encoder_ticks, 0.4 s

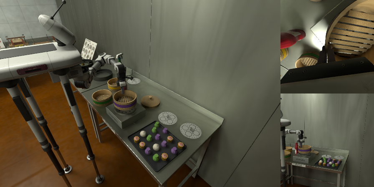R joints -44 100 75 138 73 93 100, 520 -139 182, 1 1 -100, -28 -96 -1, 5. Torso joints 683. Base. Camera 62 -1104 872, 46 69 -56, 83 -56 -1
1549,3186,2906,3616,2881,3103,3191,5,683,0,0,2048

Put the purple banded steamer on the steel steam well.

1549,3176,2918,3623,2894,3095,3198,0,683,0,0,2048
